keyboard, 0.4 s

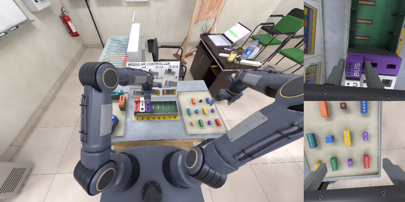R 447 550 372, 0 100 0, 100 0 4, 110. L -32 631 464, 0 100 0, 3 0 -100, 38. Base. Head -2 54. Camera 730, 0 81 58, 100 0 0

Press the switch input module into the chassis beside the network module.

L> d1 r2 z5
